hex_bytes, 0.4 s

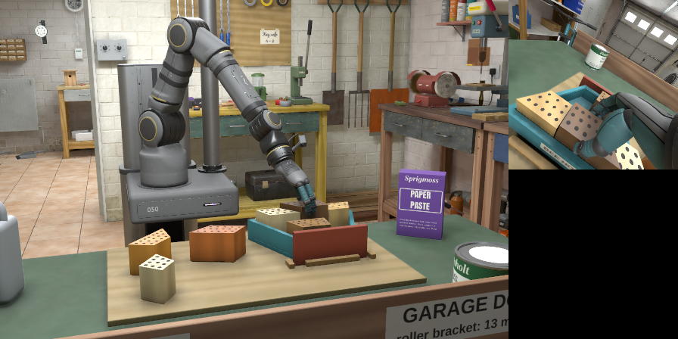R 117 350 1198, 28 96 8, 26 0 -97, 43, tips 13 8 105, 18 64 105, 4 64 105. Base. Camera 1286, 0 21 98, 100 1 0

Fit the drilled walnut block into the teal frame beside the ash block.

7D07F4882800800800A46800800800800800800800800800800800800
